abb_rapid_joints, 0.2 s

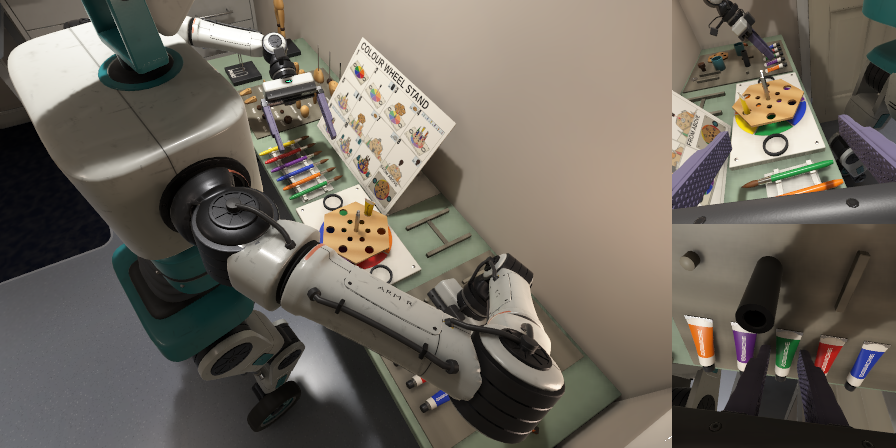R joints 84 71 -120 91 -76 82 27, 267 -429 24, -52 11 -85, -20 -98 0, 33. L joints 59 57 -77 97 136 -64 91, 384 97 166, -25 -85 -47, -96 29 0, 128. Torso joints 376. Base. Camera -13 -482 787, 38 44 -82, 77 -63 2
T_ROB_R: MoveAbsJ [84.4,70.9,-120.2,91.0,-75.8,82.5,26.8], vmax, fine, tool0;
T_ROB_R: g_MoveTo 33.0;
T_ROB_L: MoveAbsJ [59.4,56.9,-77.2,97.2,136.0,-64.1,91.0], vmax, fine, tool0;
T_ROB_L: g_MoveTo 128.0;
Set_torso [375.9];
Set_base [0.0,0.0,0.0];

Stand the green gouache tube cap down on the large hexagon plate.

T_ROB_R: MoveAbsJ [82.7,71.2,-118.5,91.1,-76.7,82.3,27.0], vmax, fine, tool0;
T_ROB_R: g_MoveTo 12.0;
T_ROB_L: MoveAbsJ [59.2,56.7,-77.2,97.0,136.0,-64.0,90.7], vmax, fine, tool0;
Set_torso [377.5];
